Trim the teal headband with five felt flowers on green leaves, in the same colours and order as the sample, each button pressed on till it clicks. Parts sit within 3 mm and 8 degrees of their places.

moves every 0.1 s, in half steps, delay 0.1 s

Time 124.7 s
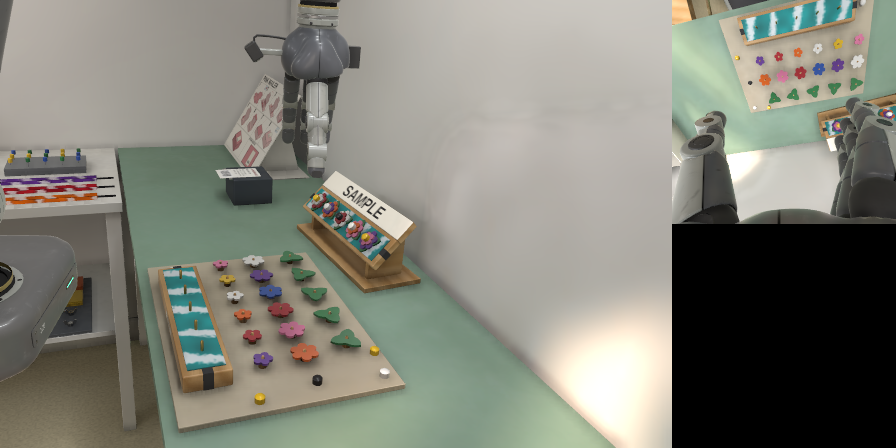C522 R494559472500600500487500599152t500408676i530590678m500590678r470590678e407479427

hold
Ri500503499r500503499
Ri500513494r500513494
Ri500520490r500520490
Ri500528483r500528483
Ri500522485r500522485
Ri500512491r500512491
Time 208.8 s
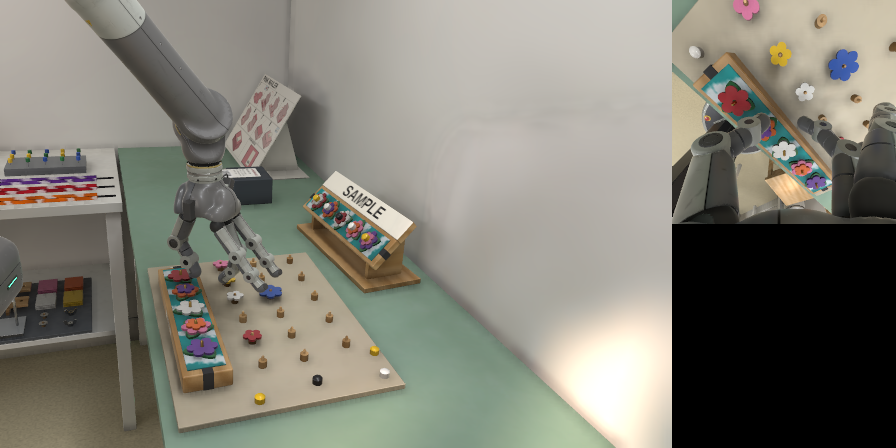C522 R453626492503600499595497468036t500469676i530618663m500529678r470617664e394487448

R545522519502512499500i500506495r500505496
R523518508i500505496
R508512501r500505496
R500506500r500504496
Ri500501499
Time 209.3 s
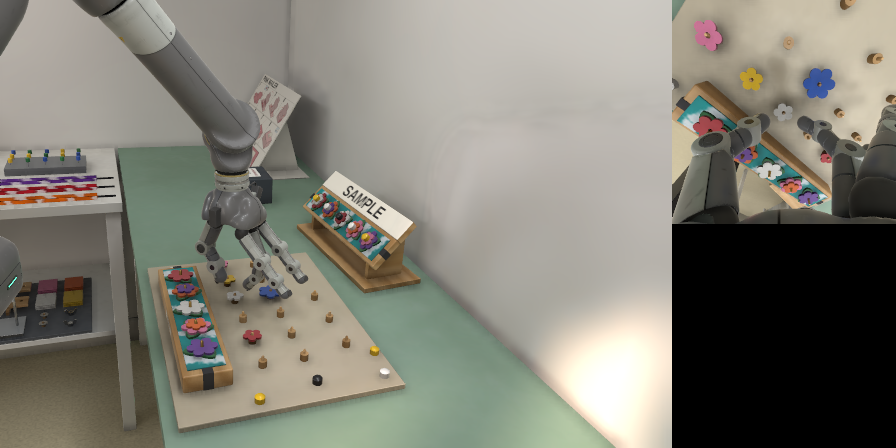C522 R461630496503600499592497461036t500469676i530624657m500529678r470622660e402492455

Rr500504496
R500500500r500503497
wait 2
Rr500503497
hold
R500502500r500503497
R500516500r500503497
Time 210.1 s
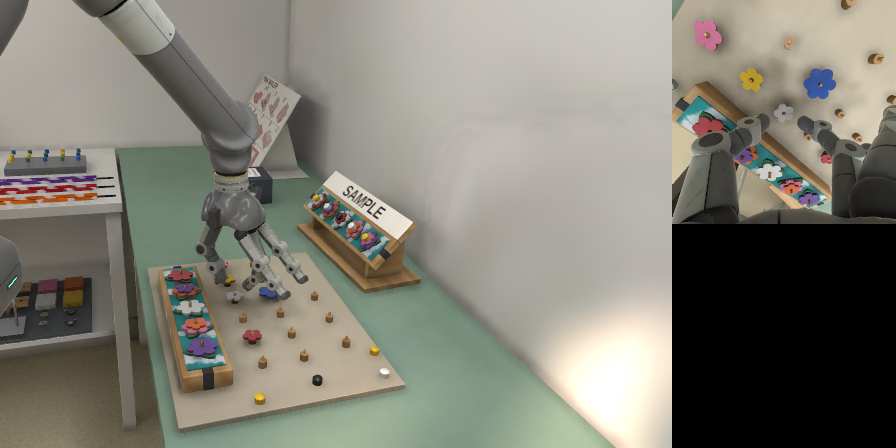C522 R461630496503600499592497461036t500469676i530625657m500529678r470619662e402492455

R500530500r500503497
R499532498r500503497
R500524500t500504500m500496500r500507494
R499516498t500505500m500495500
R500508500m500495500
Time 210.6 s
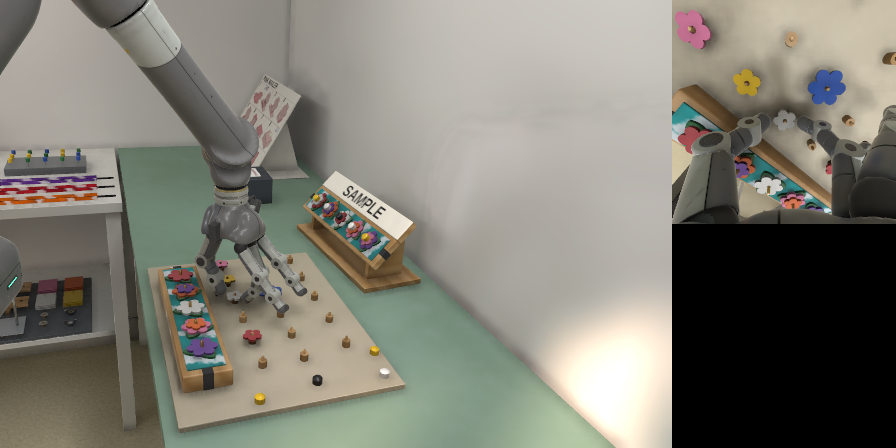C522 R461637496503600499592497461033t500470676i530625657m500527678r470619662e404495457

R500504500t500505500m500495500
Rt500501500m500499500
R500500500t500502499i500499501m500496498
Rt500505498i500494505m500491497r500497503
R500498500t500507498i500493506m500488496r500492507
R500482500t500507498i500493506r500491508
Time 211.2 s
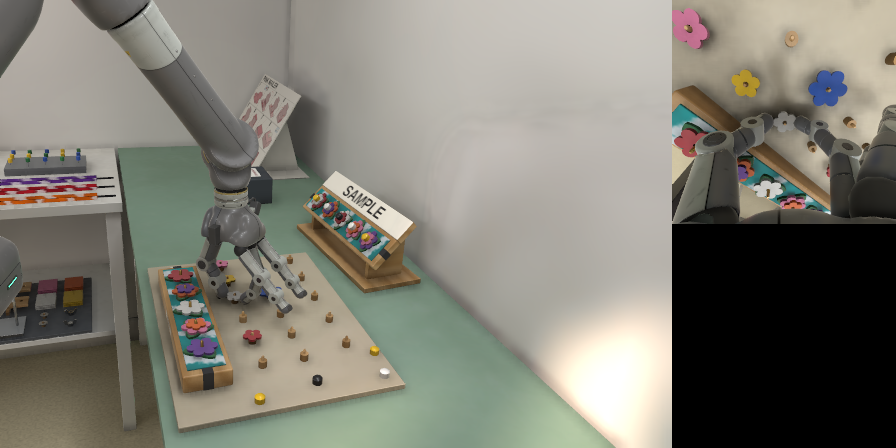C522 R461638496503600499592497461026t500474676i530623658m500524678r470624658e405496458

R497466500t500507498i500492506r500491507
R482456503500492500500i500492506r500492506
R466454507498484501500i500492506r500493505
R445458512498478501500i500492505r500493504
R427466515500472500500i500492505r500496503
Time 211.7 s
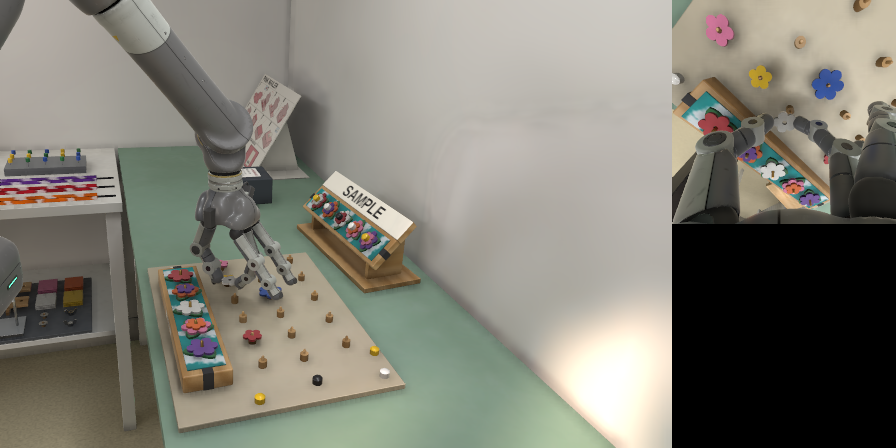C522 R457629497503600499594497467025t500474675i530612667m500523678r470611668e399491453

R418472516500470500500r500496502
R423478515498472501500i500494503r500495503
R436490513498476501500r500499500
R455502509500482500500i500496502r500505497
R475510506i500495502
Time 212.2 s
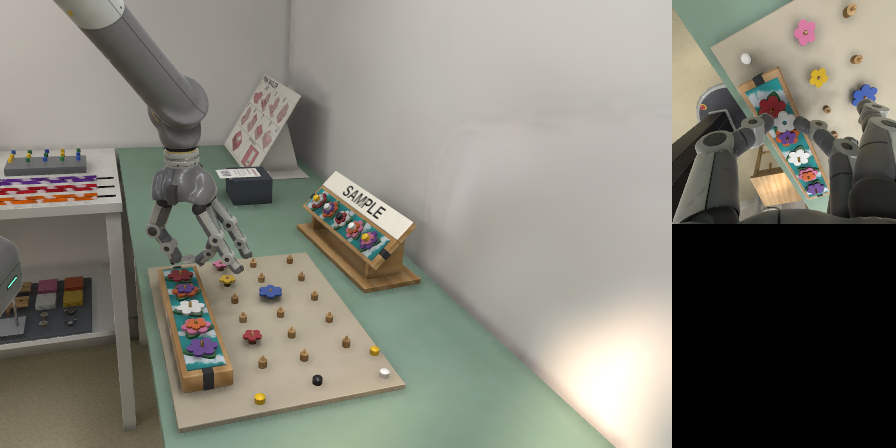C522 R438622500504600500600496492025t500474675i530601674m500523678r470599676e388485447

R493510500
R500508500500500503500
Ri500497501
hold
hold
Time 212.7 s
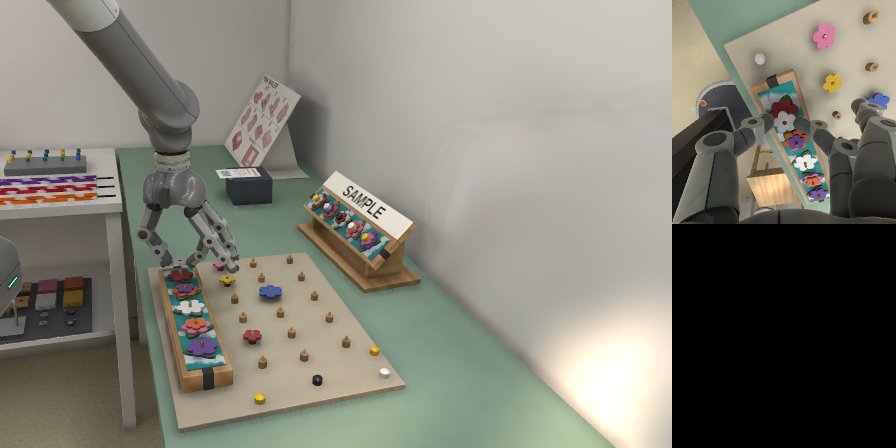C522 R434624501503600500600497496025t500474675i530596676m500523678r470607671e388485448

hold
R502512499500498500500
R502522499
R500522500500498500500
R500514500t500506499m500492498
